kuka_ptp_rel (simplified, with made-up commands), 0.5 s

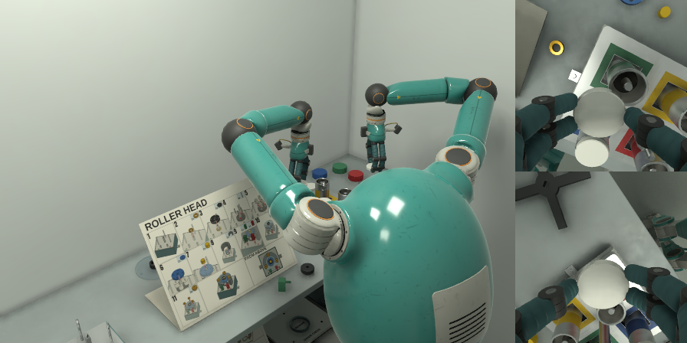R joints 113 87 -88 121 -67 87 80, 372 -267 213, -3 0 -100, -91 42 3, 40, tips 0 -28 145, 12 28 147, -12 29 147. L joints 119 32 -89 82 -67 82 15, 458 -34 183, -1 1 -100, 54 -84 -1, 39, tips 0 28 145, 12 -28 146, -12 -28 146. Torso joints 472. Base. Camera -728 807 979, 77 -44 -46, -52 -86 -4

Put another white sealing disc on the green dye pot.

R: GRIP(24.2)
R: SET_thumb({thumb_x 0.0, thumb_y -1.6, thumb_z 0.0})
L: PTP_REL {A1 -2.26, A2 -5.54, A3 -0.68, A4 -8.28, A5 -1.28, A6 -0.54, A7 -4.49}
L: GRIP(24.1)
